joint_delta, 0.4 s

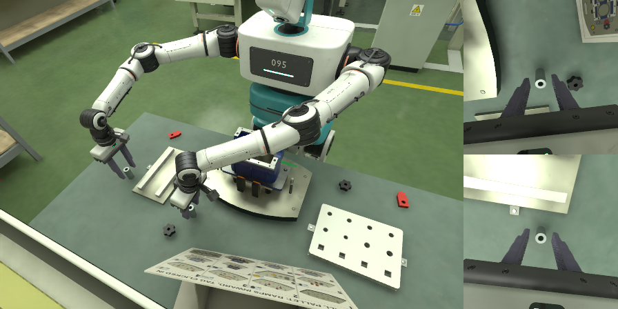R joints 87 54 -98 64 -87 80 -85, 542 -445 48, 0 1 -100, 100 10 0, 50. L joints 88 -14 -108 37 -70 69 -37, 556 -117 51, 2 -21 -98, 100 9 0, 49. Torso joints 349. Base. Camera 818 277 796, -53 -39 -75, -51 85 -8

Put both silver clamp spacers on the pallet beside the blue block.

R498498500496500499498450 L499499500497500500498451 B500500500
